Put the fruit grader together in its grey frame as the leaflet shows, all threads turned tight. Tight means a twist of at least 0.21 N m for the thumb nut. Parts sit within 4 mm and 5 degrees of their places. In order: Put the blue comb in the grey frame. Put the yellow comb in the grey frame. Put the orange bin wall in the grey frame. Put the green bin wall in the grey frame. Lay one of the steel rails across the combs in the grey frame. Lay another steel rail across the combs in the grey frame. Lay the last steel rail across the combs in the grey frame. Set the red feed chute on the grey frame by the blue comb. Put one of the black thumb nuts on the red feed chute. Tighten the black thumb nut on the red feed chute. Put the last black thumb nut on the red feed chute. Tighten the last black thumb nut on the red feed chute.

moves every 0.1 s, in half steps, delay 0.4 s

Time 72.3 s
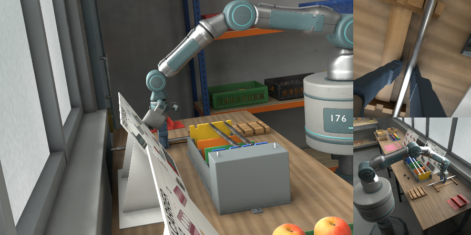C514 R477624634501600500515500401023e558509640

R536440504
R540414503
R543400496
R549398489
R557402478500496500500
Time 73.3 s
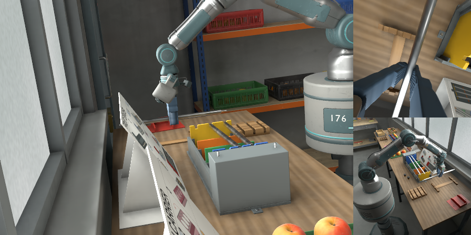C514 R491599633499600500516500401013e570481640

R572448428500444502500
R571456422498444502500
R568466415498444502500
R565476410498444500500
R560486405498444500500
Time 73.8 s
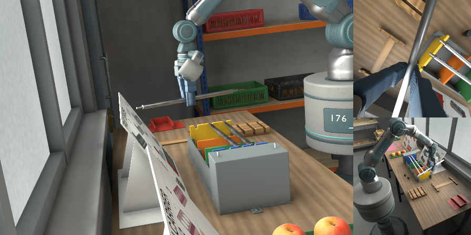C514 R508581619498600500548501412013e586462634

R552498402496444501500
R541512398496444501500
R527526397496444499500
R505542403496444499500
R483558414496444501500
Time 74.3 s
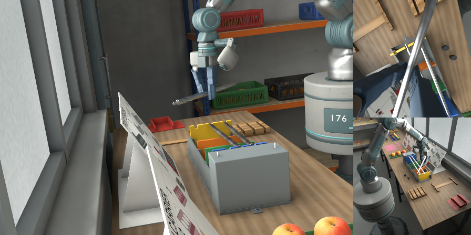C514 R525574597497600497584501446013e599453626

R468564431496448501500
R458560450496454501500
R461548468496468501500
R470532484
R481516494
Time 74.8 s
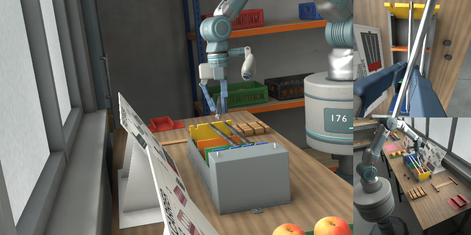C514 R529583572499600493600500495013e595461613

R492504499500500500500
hold
hold
hold
R504506501
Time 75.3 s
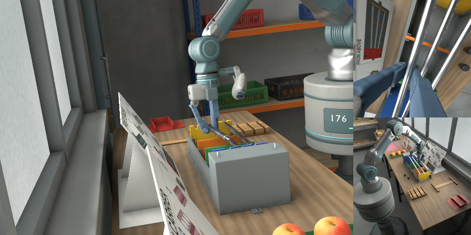C514 R520594563501600491598500518013e586473607

R502514500502502500500
R502518500
R502514500
R504514501
R504514501
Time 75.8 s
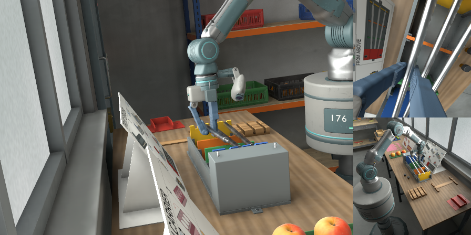C514 R520596563502600491598500518013e585474607

R502512500
R502506500
hold
hold
hold
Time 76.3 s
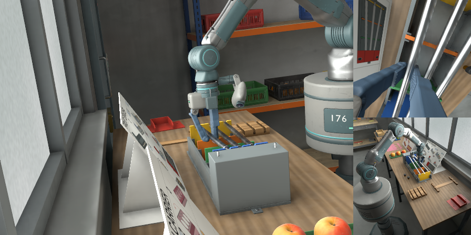C514 R520601563502600492598500518013e584477605

R502496500500500500510
hold
hold
hold
R504494501
R506472501
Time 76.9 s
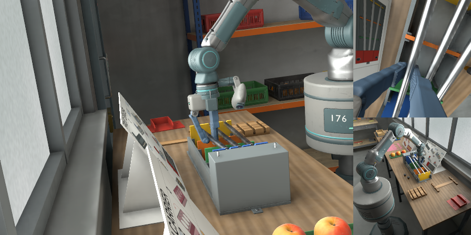C514 R520602563502600492598500518013e583477605

R507448505
R505434517
R500440535502500500500
R488460567
R480482596
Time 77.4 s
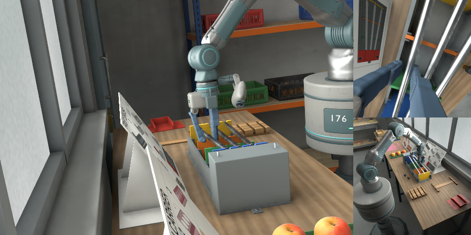C514 R520598563501600492598500518023e584476606

R475498615502500500500
R475504617
R477508616504498501500
R475510615
R475512615
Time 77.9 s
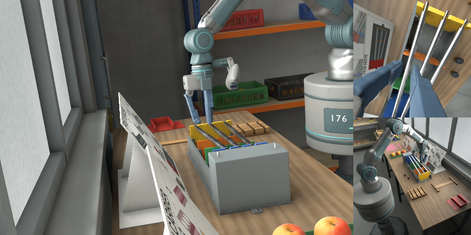C514 R517589579501600492598500518023e587468614

R475514615504500501500
R477514614
R477516614
R475516615504500501500
R475516615
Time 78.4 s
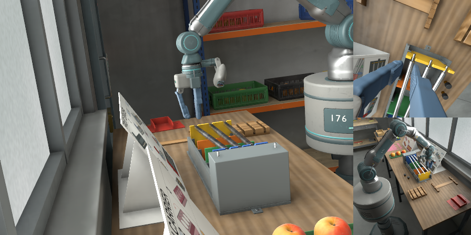C514 R509592609501600494598500519023e582468628

R475516613
R477518614502498500500
R475518613504498503500
R475520613
R475520613504500501500
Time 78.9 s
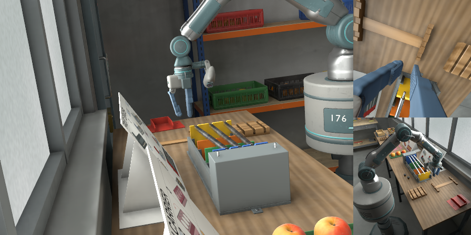C514 R502597638501600496598500519023e577472642

R475520613504500501500
R475520613
R477520614
R477522614504498503500
R476522611
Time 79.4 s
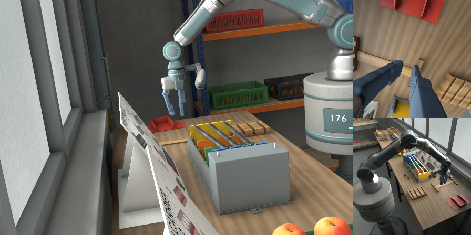C514 R495602667501600497598500520023e571480657

R476522609
R477522604504500501500
R485520585
R490516557
R495508528
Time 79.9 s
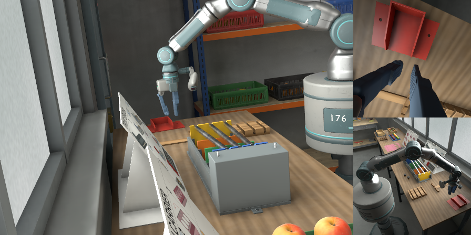C514 R488608696500600498598500521023e567493673

R500500510
hold
hold
R502498498
hold
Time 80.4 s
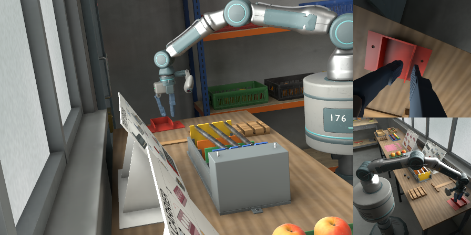C514 R484613712500600500598500521023e565508682

R502498498
R502498498
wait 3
R501522496
R499546494
R499550494
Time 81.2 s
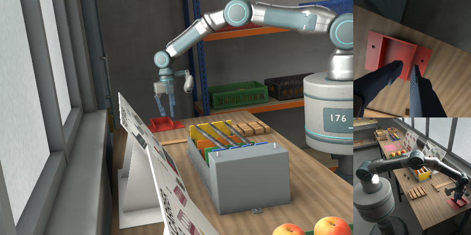C514 R484613712500600500598500521023e565508682

R498530498
R500510498
hold
hold
R502498500
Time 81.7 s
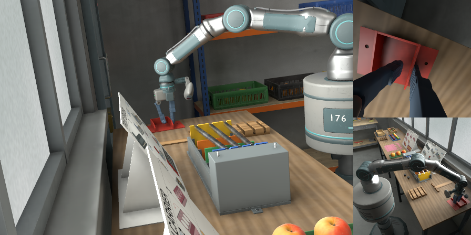C514 R483622711500600500598500521023e563513682

hold
hold
R504496501
hold
hold
R506496503
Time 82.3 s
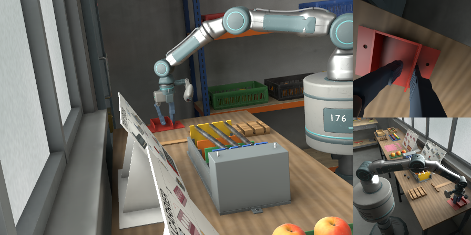C514 R483623711500600500598500521023e563515682

hold
hold
hold
R502496500500502500477
hold
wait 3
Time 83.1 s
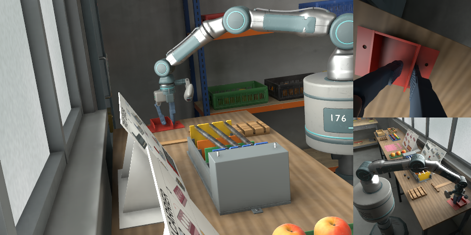C514 R483622711500600500598500521023e563515682

hold
R504492499
R504468501500504502500
R504440501500514502500
R504414501500538500500
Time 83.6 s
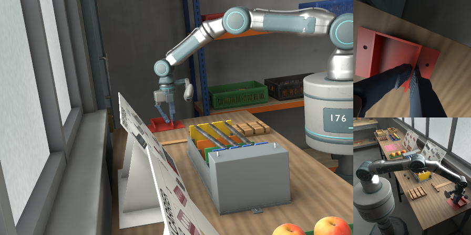C514 R483622711500600500598500520003e563515682

R504404501498558500500
R502396500498568500500
R504396501500570500500
R502398500500570500500
R502406500500562502500
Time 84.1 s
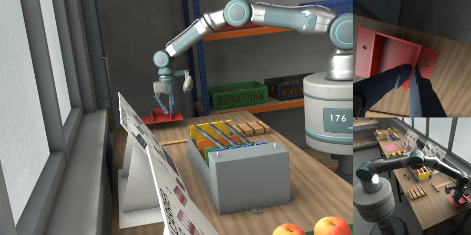C514 R483610711500600500600500502003e565507681

R504438501500538502500
R504474501500514500500
hold
R502500500500500500500
hold
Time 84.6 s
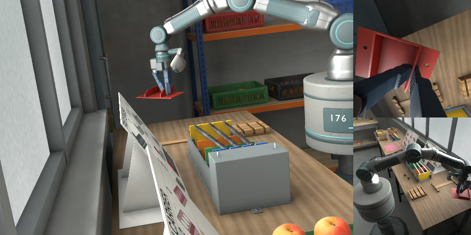C514 R483585711500600500584500446003e569495680

B503503500
B508508500
B515514500
B521520500
B526526500
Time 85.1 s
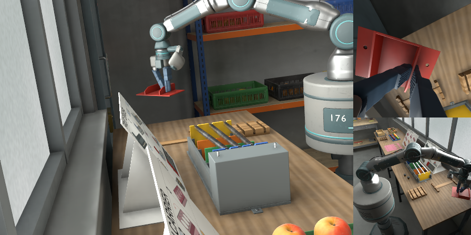C514 R483584711500600500583500444003e569494680

B531531500
B537535500
B541540500
B545544500
B548547500
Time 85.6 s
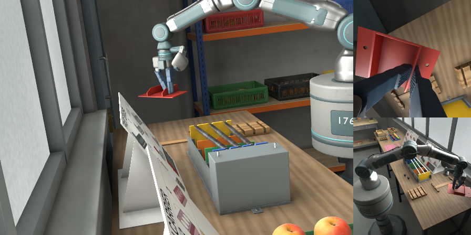C514 R487584698500600500583500444003e573493668

B551549500
B552550500
B553551500
B553552500
B553552499
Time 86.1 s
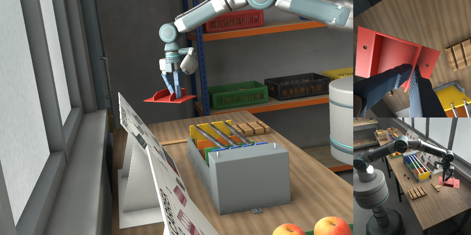C514 R496584668500600500583500444003e581493640

B552551499
B551549500
B548546500
B545543500
B540540500
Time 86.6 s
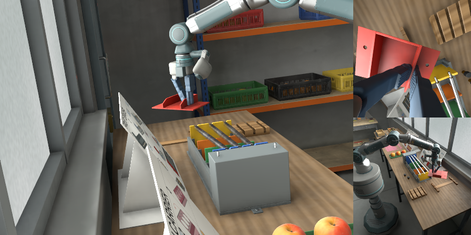C514 R506584631500600500583500444003e591494603

B536535500
B531530500
B526525500
B520520500
B514514500
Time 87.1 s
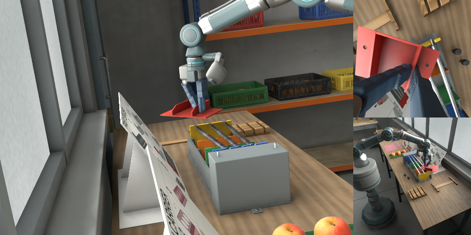C514 R515585600500600500583500444003e600494571

B508508500
hold
hold
hold
hold
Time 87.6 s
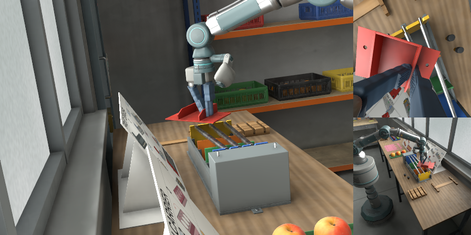C514 R519584585500600500583500444003e605494554

hold
R507486473500528500500
R508478447500556500500
R507476428500570502500
R507482426500570502500
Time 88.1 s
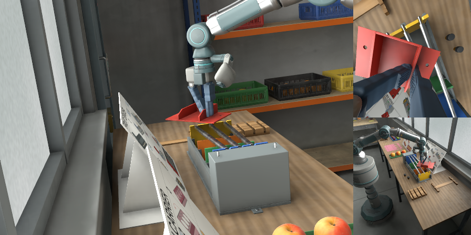C514 R519585585500600500583500444003e605494553

R509486428500572502500
R507488428500572500500
R507488428498570500500
R507490428498570502500
R509490428500570502500
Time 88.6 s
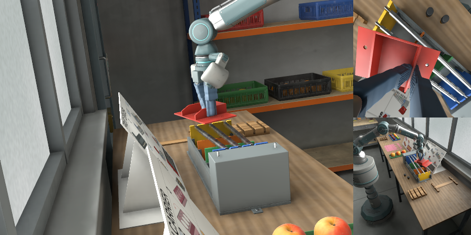C514 R520581570500600500545500411003e607486546

R509492426500570500500
R507492426498570500500
R507494428498570502500
R509492428500570502500
R511492427500572500500
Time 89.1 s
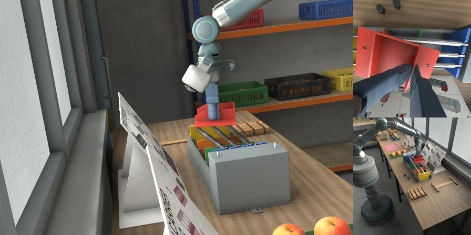C514 R522579551500600500482500402003e609479536

R507492426498572500500
R507494428498570500500
R507496428498570500500
R509498428500568500500
R508500436500554500500
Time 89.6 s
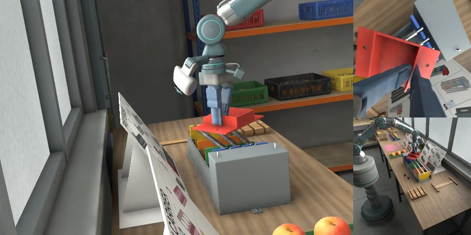C514 R523578532500600500427500432003e610475527

R507502448500536500500
R505500472498518500500
R504498491
hold
hold
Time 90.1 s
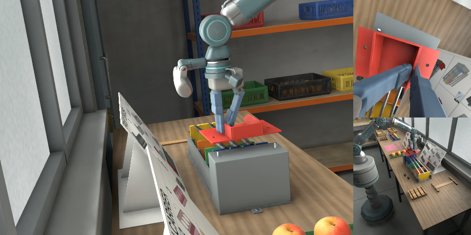C514 R524579514500600500402500481003e611474518

R510510479
R513522462500502502500
R512524468
R506514489
R504510503
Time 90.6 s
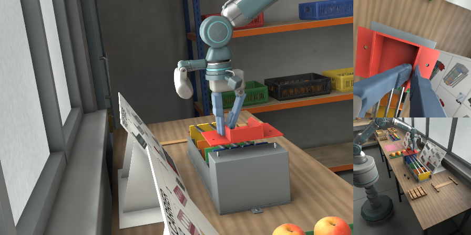C514 R524579512500600499401500486003e611474516

R503512505
R504514501
R502514500
R502508500
hold
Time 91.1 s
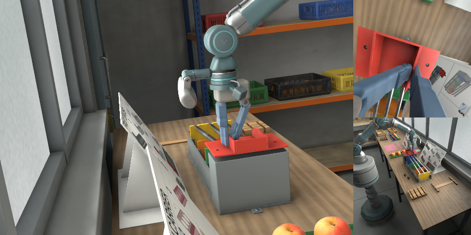C514 R526585507499600499401499487003e610475514

hold
R504500501500500500531
hold
hold
hold
hold
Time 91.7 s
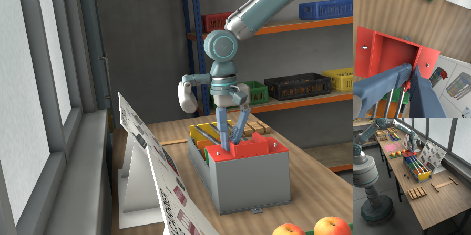C514 R526587507500600499401499487003e609476514

hold
R502492500
R498472500
R494448501
R494434501500494500500
R499434506500482500500
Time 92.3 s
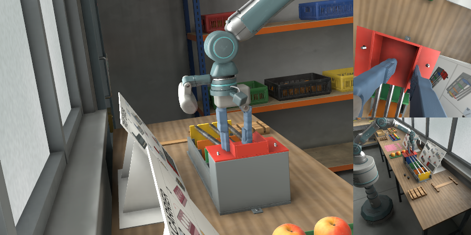C514 R526588507500600499401500487037e609476514

R517446528500460500500
R537462552500440500500
R551486568500430500500
R556508573502426500500
R556524571502426500500
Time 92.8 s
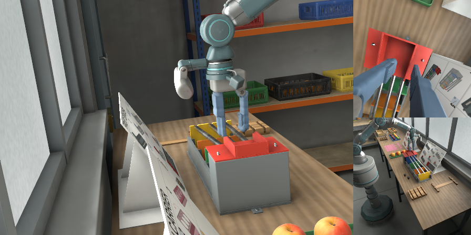C514 R524576507500600499402500481037e611473514

R555528569502426500500
R553530569500428498500
R553532569500426498500
R551536568502426500500
R551538566502426500500
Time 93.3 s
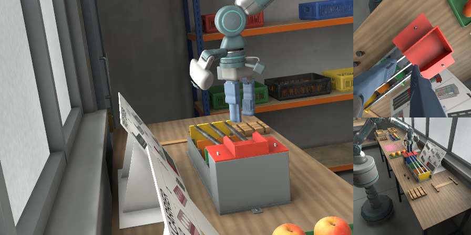C514 R536575523499600499430499429037e619464522

R551540566502428498500
R551540566502428498500
R551540564502426500500
R549540564500426500500
R549542564500426500500
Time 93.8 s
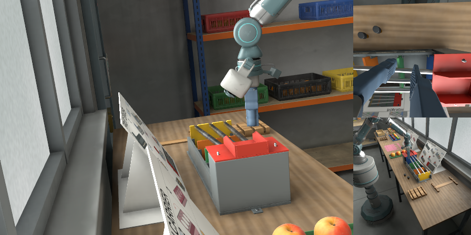C514 R548584540500600499489499401037e623461530

R549544566502426500500
R549546564502426500500
R550546562502428498500
R548546562502428498500
R546546559502430500500
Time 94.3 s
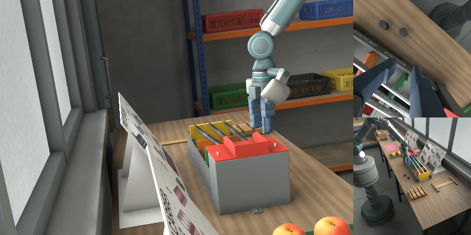C514 R561596557500600499552500415037e624462540

R537540552500448500500
R530532538500470500500
R517518519502486500500
hold
R502498498
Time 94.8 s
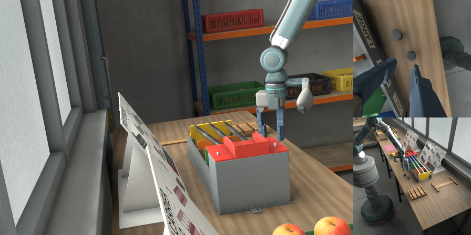C514 R572608573499600500593501463037e623466551

hold
hold
hold
hold
R500500500
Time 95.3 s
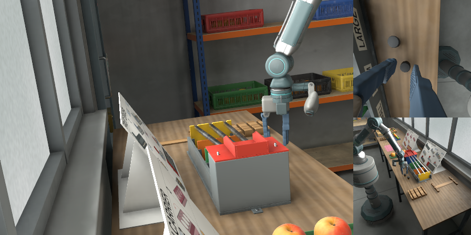C514 R576613578499600500597501477037e623469555

hold
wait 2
R503510494498500498500
R502522490
R499534492
R498536498
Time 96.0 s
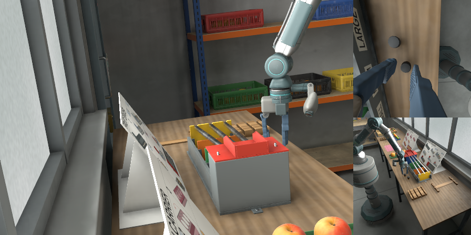C514 R576613578499600500597501477037e623469555

R498526502
hold
R500498500
hold
hold
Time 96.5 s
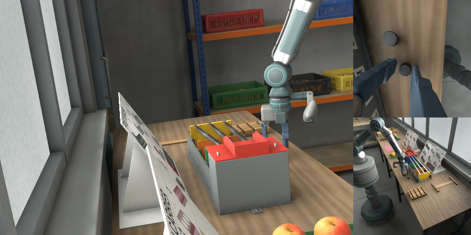C514 R575621577501600500597499477037e619474556

R502498500
R502498500500502500463
hold
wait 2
R502492498
R501468494500502500500
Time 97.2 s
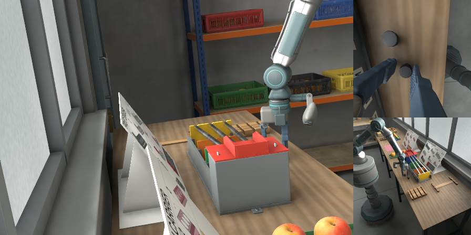C514 R575621577501600500597499477037e618475556

R499440486500508500500
R493424462500516500500
R486420441500520500500
R483424424500524500500
R480428419500524502500
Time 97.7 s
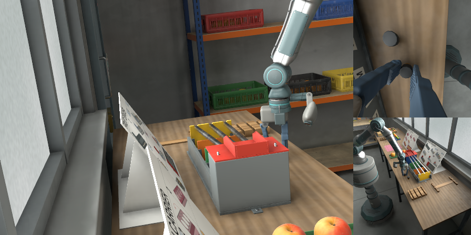C514 R575619576501600500597499476026e619473555

R481432417498524502500
R479434415498524500500
R479438413498526500500
R480440411498524500500
R480442411498524502500
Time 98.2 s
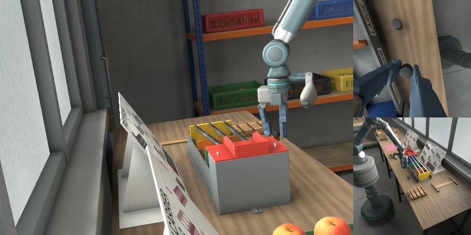C514 R571600561500600501591500459026e626460543

R478446411500524502500
R478450409500524500500
R478452407498524500500
R479456405498524502500
R477464402498524502500
